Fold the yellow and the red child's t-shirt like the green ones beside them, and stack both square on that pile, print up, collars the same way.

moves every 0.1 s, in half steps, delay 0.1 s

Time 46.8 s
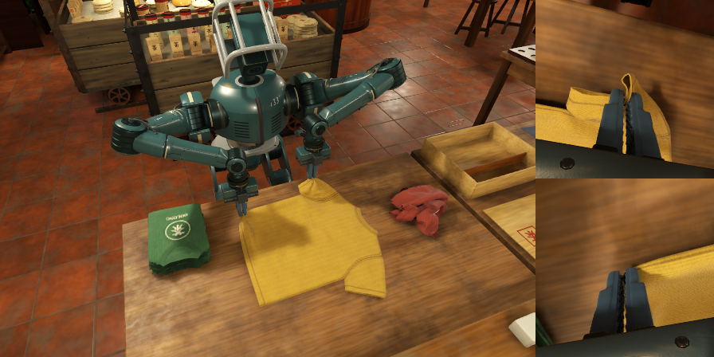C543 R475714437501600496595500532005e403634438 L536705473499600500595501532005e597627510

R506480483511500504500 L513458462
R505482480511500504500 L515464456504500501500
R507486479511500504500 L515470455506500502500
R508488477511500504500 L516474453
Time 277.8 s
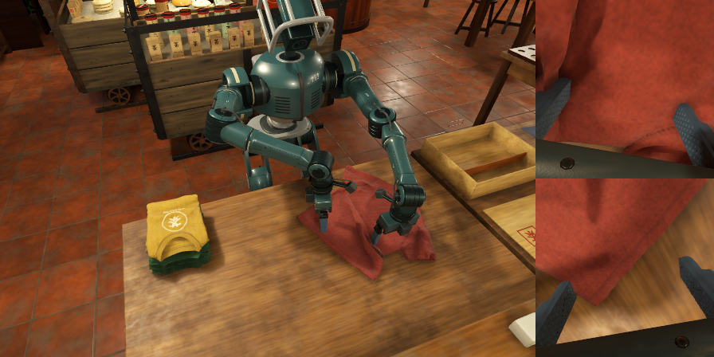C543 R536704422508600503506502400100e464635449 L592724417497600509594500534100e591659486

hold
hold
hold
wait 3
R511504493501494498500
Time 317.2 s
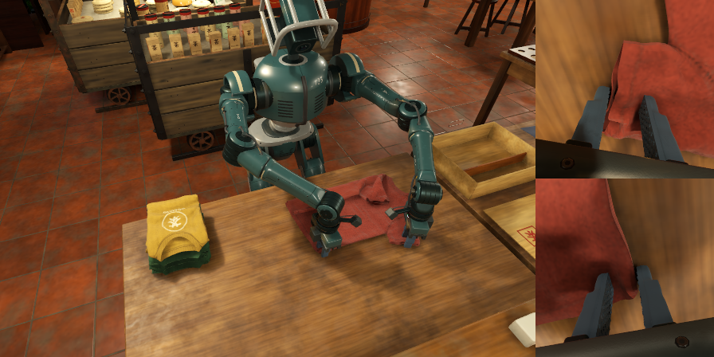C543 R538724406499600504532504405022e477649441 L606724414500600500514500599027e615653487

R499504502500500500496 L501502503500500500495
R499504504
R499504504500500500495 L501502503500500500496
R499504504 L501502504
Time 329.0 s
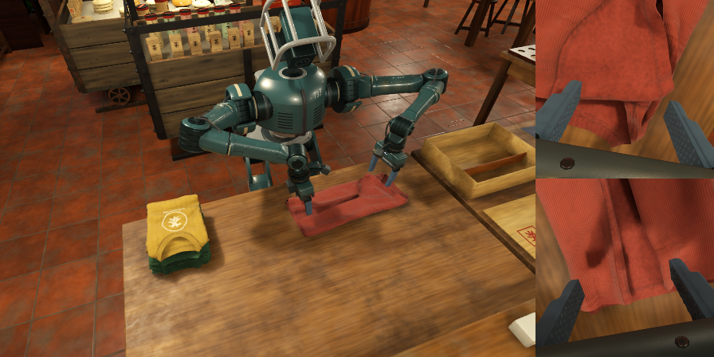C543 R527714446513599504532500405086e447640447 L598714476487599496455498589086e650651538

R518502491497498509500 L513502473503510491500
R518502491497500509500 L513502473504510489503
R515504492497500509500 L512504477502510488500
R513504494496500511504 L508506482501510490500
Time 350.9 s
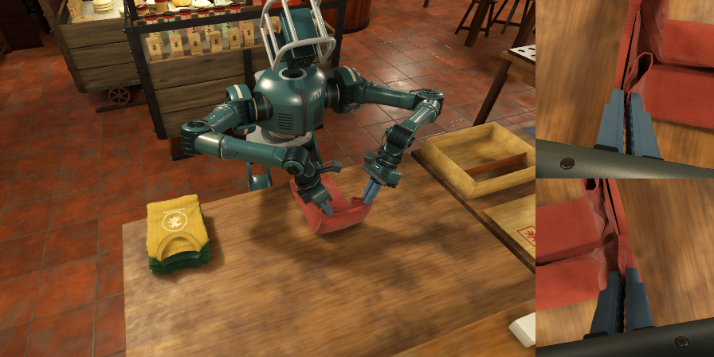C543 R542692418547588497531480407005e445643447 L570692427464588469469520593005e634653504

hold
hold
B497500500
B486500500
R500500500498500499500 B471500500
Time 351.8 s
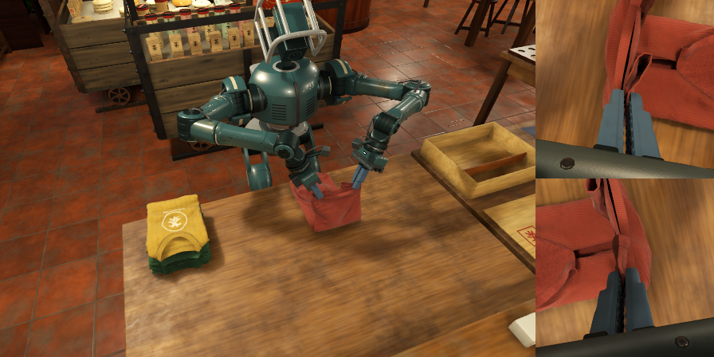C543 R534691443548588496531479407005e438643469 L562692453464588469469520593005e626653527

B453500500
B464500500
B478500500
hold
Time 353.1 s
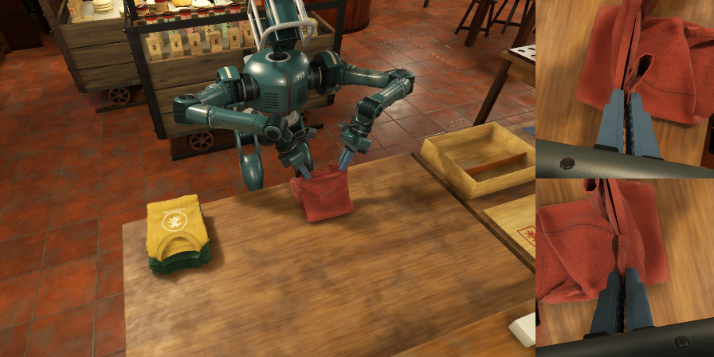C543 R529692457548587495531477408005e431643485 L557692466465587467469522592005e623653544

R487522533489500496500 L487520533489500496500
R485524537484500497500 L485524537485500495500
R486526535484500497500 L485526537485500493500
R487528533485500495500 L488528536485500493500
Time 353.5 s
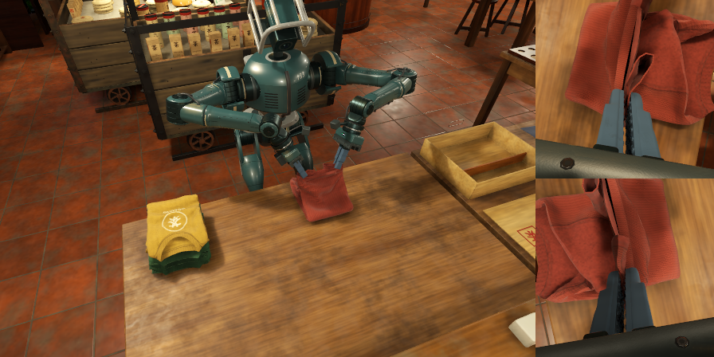C543 R526697464551585486530467410005e424644487 L554697474467585459470532590005e626654549

R487526532485500495500 L487526532485500495500
R489526528485500495500 L490526528487500496500
R490526524489500496500 L492526525489500496500
R490528522491500497500 L491528520489500496500
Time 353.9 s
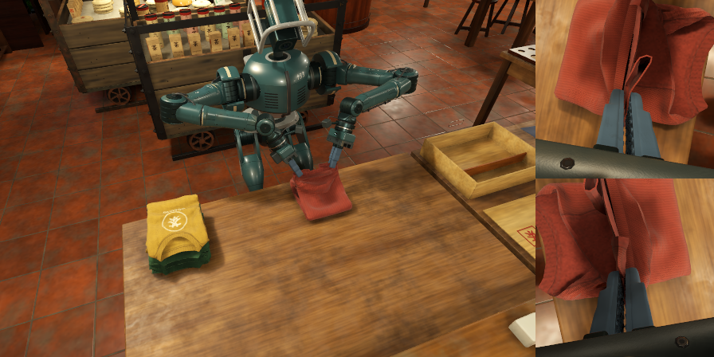C543 R524702471554581477529457414004e420645489 L552702480471581450472543586005e629657552

R493528521491500497500e493506502 L493528521491500497500
R494528519491500497500 L494526519492500497500
R495526515492500499500 L494526517492500497500
R494526513492500499500 L496526513491500497500
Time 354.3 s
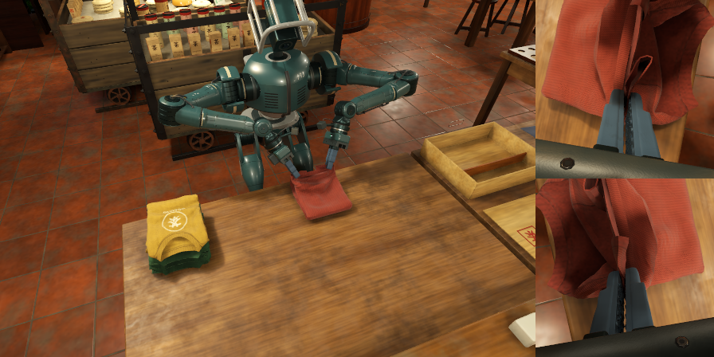C543 R522708475556578472528450418004e418648489 L550708485472578444473549583005e630660553

R494524511492500497500 L496526511492500497500
R494522511494500498500 L496522511494500498500
R497522509494500498500 L497522509496498499500e502510501
R497522509 L497520509496500499500e502506501
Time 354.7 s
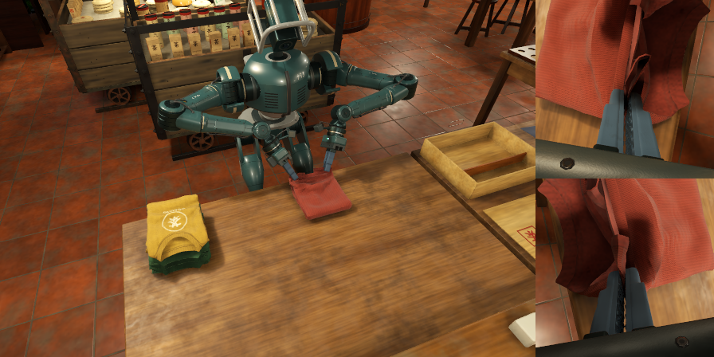C543 R521713478557576468527446420004e417652489 L549713487473576440473554580005e630664553

R497520508496500499500 L497518508496500499500
R498516506496500499500 L497516508496500499500
R498516506496500499500 L498516506496500499500
R499510504 L499512502
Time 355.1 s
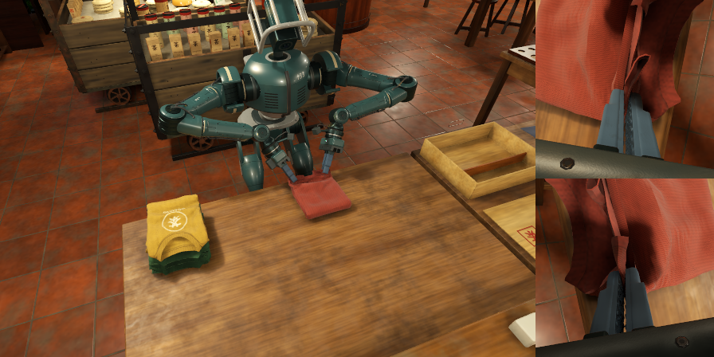C543 R521717479558574466526444422004e417656488 L548717489474574438474556578005e630666553

R499508502 L501508503
L502504501499500497500
L500502500
L500502500500500500500
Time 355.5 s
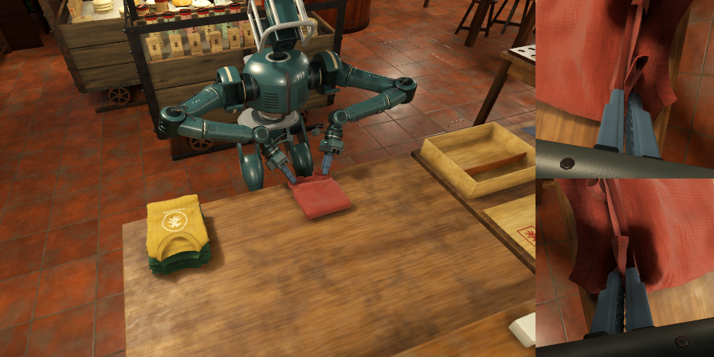C543 R520719480558574466526443422004e417656488 L548719489475574437474558578005e630667553

L500500500
R500500500498500499509 L500500500500500500509
R500500500500500500500
R500498500502500501510 L500498500502500501510
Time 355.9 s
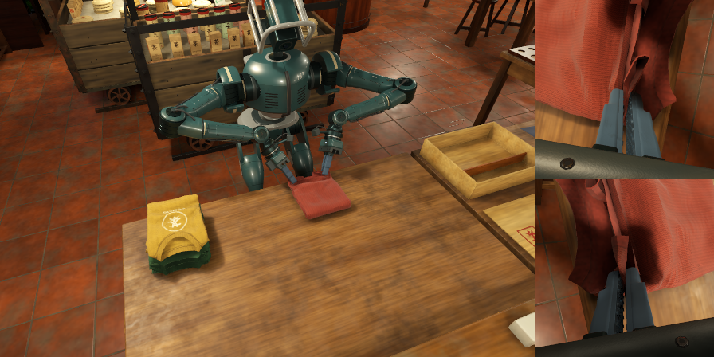C543 R520719480558574466526443422005e417657488 L548719489475574437474557578006e630667553

R499496502504500501505 L499496502504500501504
R499496502504500501503 L499494502506500502500
R499496504506500502500 L499496504506500502506
R498496506506500502509 L498496506506500502515
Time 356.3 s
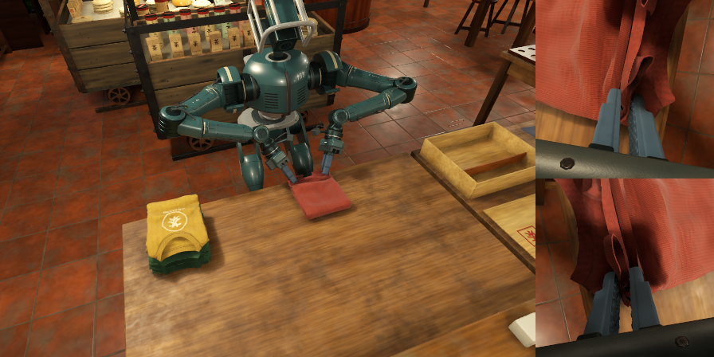C543 R520718480558575467527445421017e417655488 L548718490474575440474555579010e630666553

R497498508506500502500 L497498508506500502500
R497498509506500502500e504486501 L497498508506500502503
R496500511509500503500 L496500511509500503500
R496500513513500504500 L496500513513500504500
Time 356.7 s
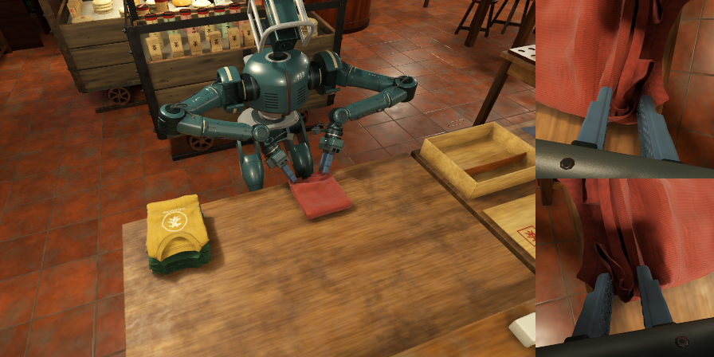C543 R520718482556578472528451418025e417653488 L547718492473578444473549583026e630665553

R494502519515500505500 L494502519515500505500
R494504525517500506500 L492504525517500506500
R492504529519500506500 L490504528519500506500
R490504528519500506503 L490504528519500506500
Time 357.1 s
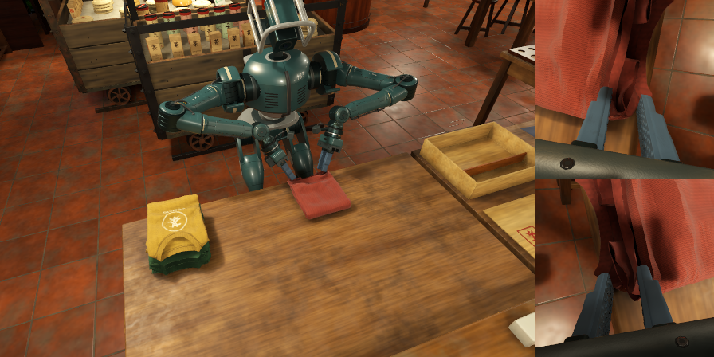C543 R518718487553583480529461413025e418651489 L546718496470583453471539587026e630663553

R490504522519500506500 L492504523517500506500
R496504513517500506507e498498499 L495502515517500506507e499490497
R496498505515500505500e504488501 L500496506515500505500
R494490500513500504506 L506488502513500504512
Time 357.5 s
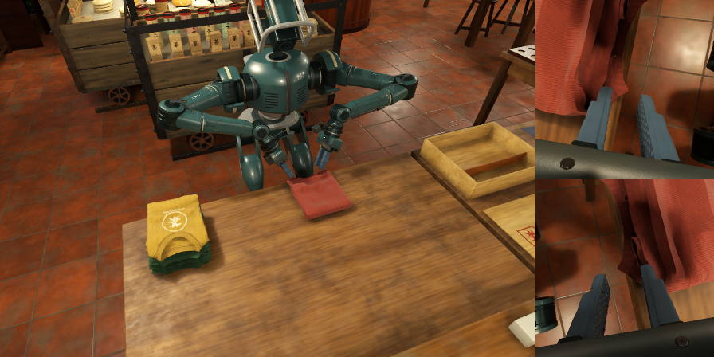C543 R517719491549587492530474408032e418649489 L545719500466587464469526592030e630662553

R489478494509500503500 L512480502511500504500
R487470489509500503505 L516470501509500503506
R484460484509500503500 L522460497509500503500
R480452483509498503505 L527454494509500503504
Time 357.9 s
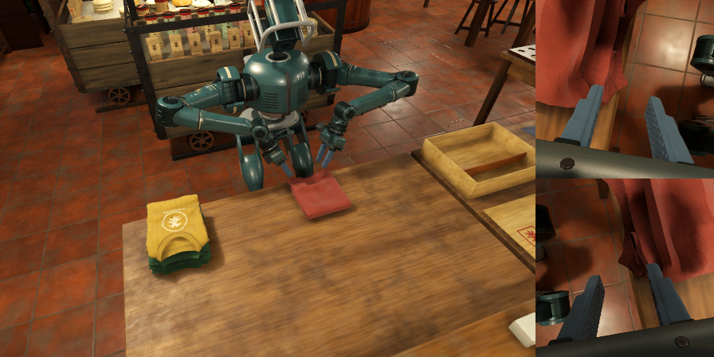C543 R514713489547588498531482407043e415647491 L548713500464589471469518593044e632659556

R480450478509498503500 L532450494509500503500
R481448475509500503500 L532448494508500503500
R484456478508500503500 L528456493508500503500
R487464481506500502500 L522466491506500502500
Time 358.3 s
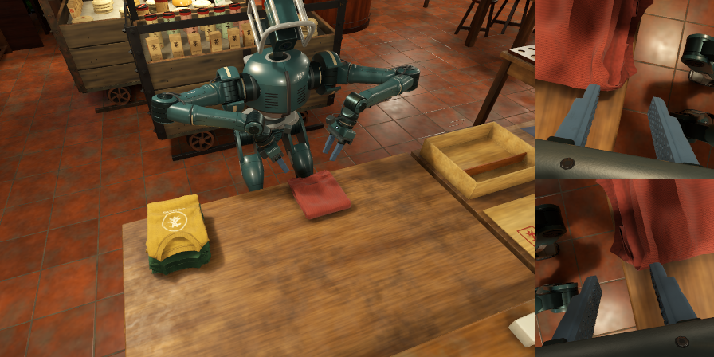C543 R510703484545589505532489406048e411646494 L554703499462589477468511594048e633656560

R492480487504500501500 L513480494
R497492495502500501503 L505492497502500501503
hold
hold
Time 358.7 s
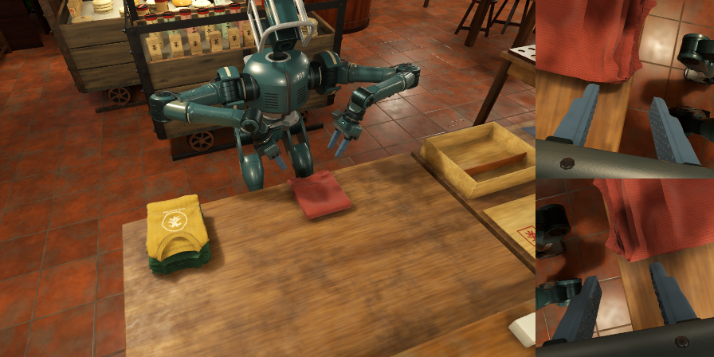C543 R509699482544590507532492406051e411646494 L557699498461590479468508594051e633655560

hold
hold
R508500484e510494495 L504500482e496494492
R517500468502500501500e523492487 L508500465e490494480
R527500452504500501500e535496478 L510500446504500501500e485498470
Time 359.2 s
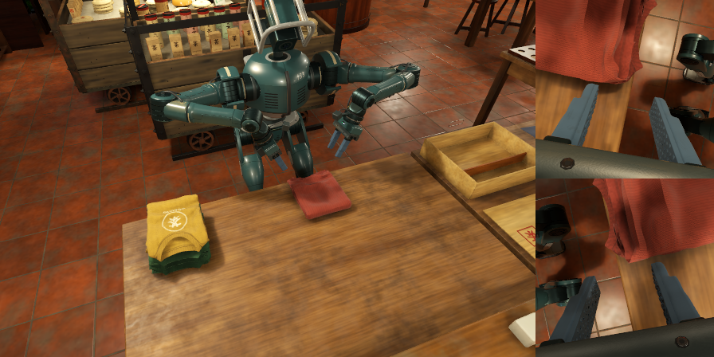C543 R510699479544590507532492406051e414645493 L557699495461590479468508594051e632655558

R532502443504500501500e545502473 L511502436
R534502436504500499500e551500473 L512502428504500501500
R534502436506500502500e553502474 L512502426506500502500
R534502438506500502500 L509502429506500502500
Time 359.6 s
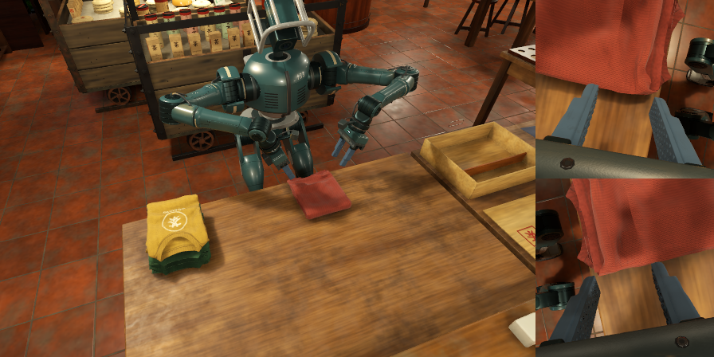C543 R517699467543590510532495405051e424645487 L560699481460590482468505595051e627655549

R534504442504500501500 L507504435504500501500
R532504448504500501500 L508504439504500501500
R529504453504500501500 L507504443504500501500
R527508456504502501500 L505508449504500501500
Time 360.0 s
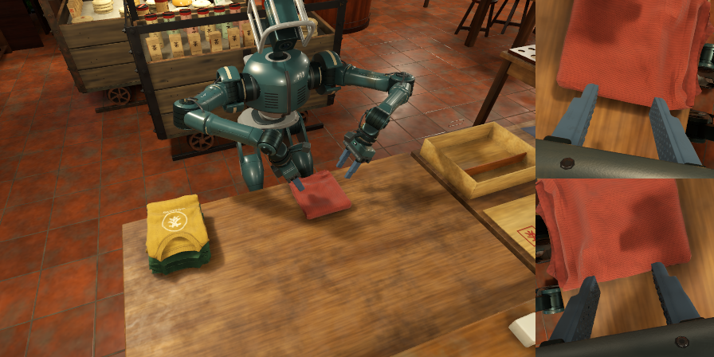C543 R524700455541590514532500405051e436647482 L561700467459590486469500595051e619657539

R524512460504502501500 L503512453504500501500
R523518463 L502518456
R522522465503500499500 L501522458502498501500
R520526471504500501500 L501526465504498501500
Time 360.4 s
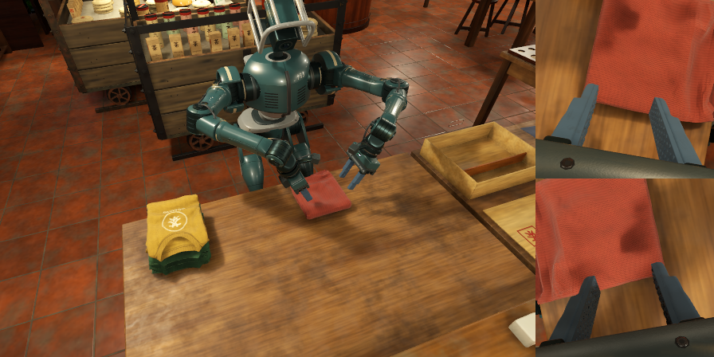C543 R529703446541590516532503405051e446651480 L562703457458590489469497595051e612659532

R517526476504500501500 L499526470
R512522483 L499522478502500501500
R508516488 L499516485
R504508493500500500500
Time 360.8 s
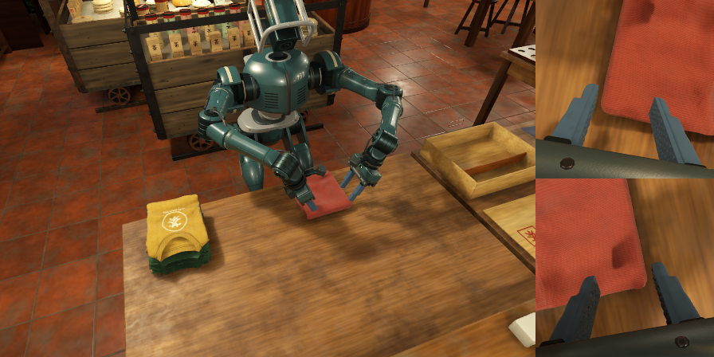C543 R533709441540590518532505405051e452655479 L562709451457590491468495595051e607662528

L499502497500500500500
hold
hold
R500500500
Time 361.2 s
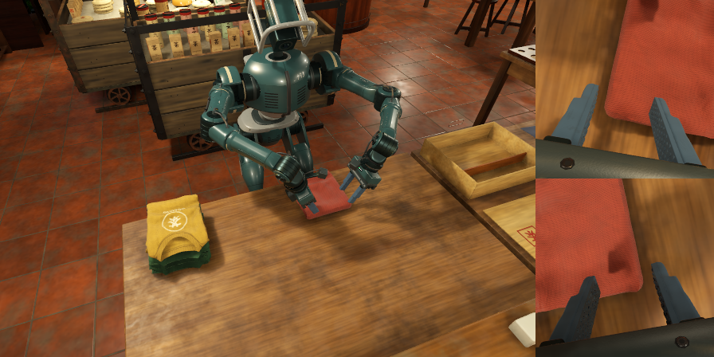C543 R533709441540590518532505405051e453655479 L562709451457590491468495595051e607662528

hold
R500502500 L500502500
R502508501 L500508500
R502514501502500501500 L500514500502500501500
R503518499 L500518500
R504522499502500501500 L501522498
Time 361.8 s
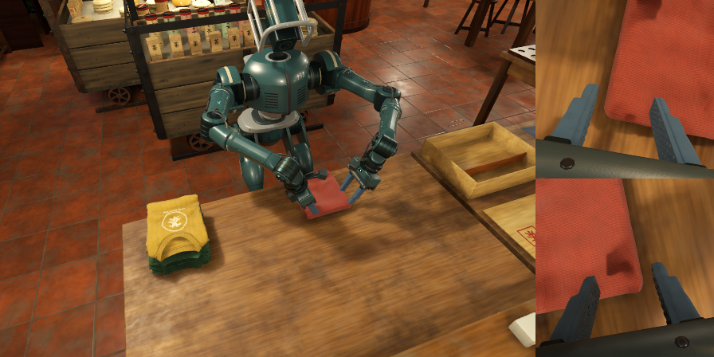C543 R533711441540590519532506405051e454656478 L562711451457590491468494595051e606663528

R504526499 L503524499502500501500
R504526499502500501500 L502526501
R504526499502500501500 L500526500502500501500
R504524499502500501500 L500524500502500501500
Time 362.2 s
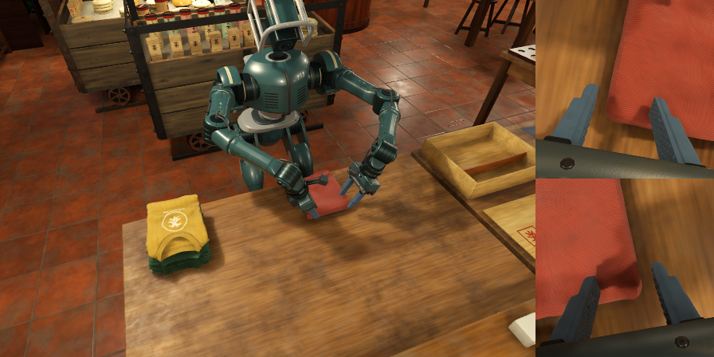C543 R534716441540590520532507405051e456659478 L562716451457590492468493595051e606666527

R504524499 L500524500
R503520499 L500520500502500501500
R503516499502500501500 L501516498
R501510498 L499508497
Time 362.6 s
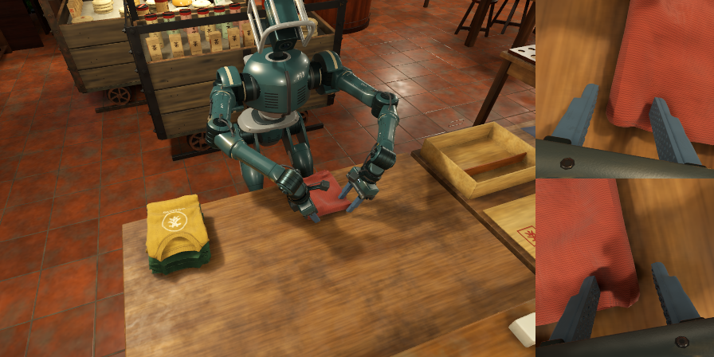C543 R535721441539589521532508406051e457662478 L562721451456590494468491594051e605668527

L500504500
hold
hold
hold
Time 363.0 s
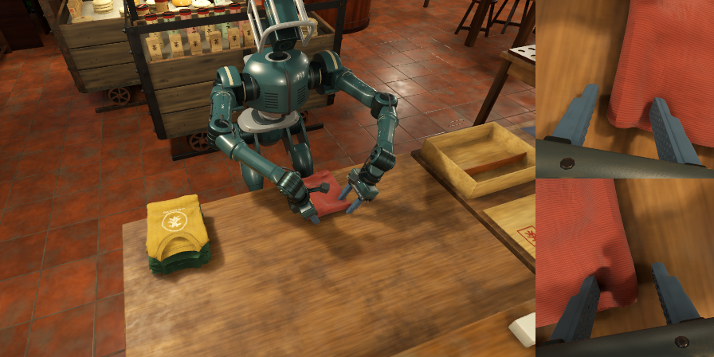C543 R535722440539589522532509406051e458662478 L562722450456590494468491594051e605668527

hold
R502502501 L500502500
R502504501 L500506500
R500506500
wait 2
